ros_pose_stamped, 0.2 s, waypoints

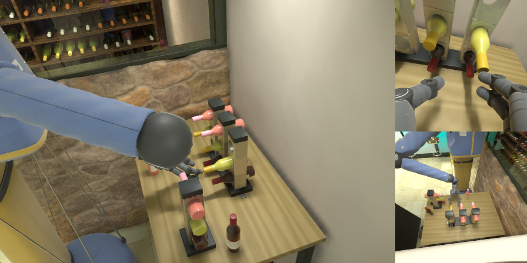R 653 -207 137, 78 -12 -61, -1 -98 18, 60, tips 0 -42 176, 15 41 178, -15 41 178. Base. Camera 460 -1072 1010, 20 77 -61, 95 -31 -8
pose: {position: {x: 0.6534, y: -0.2075, z: 0.1366}, orientation: {x: 0.897, y: 0.035, z: 0.432, w: 0.083}}
gripper: {position: 0.0601}
thumb: {thumb_x: 0.0000, thumb_y: -0.0419, thumb_z: 0.1765}
index: {index_x: 0.0152, index_y: 0.0407, index_z: 0.1779}
middle: {middle_x: -0.0152, middle_y: 0.0406, middle_z: 0.1778}
base: {forward: 0.0000, left: 0.0000, turn_left: 0.000}

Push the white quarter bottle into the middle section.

pose: {position: {x: 0.6639, y: -0.2088, z: 0.1386}, orientation: {x: 0.897, y: 0.035, z: 0.432, w: 0.083}}
gripper: {position: 0.0606}
thumb: {thumb_x: 0.0000, thumb_y: -0.0422, thumb_z: 0.1765}
index: {index_x: 0.0152, index_y: 0.0409, index_z: 0.1779}
middle: {middle_x: -0.0152, middle_y: 0.0409, middle_z: 0.1778}
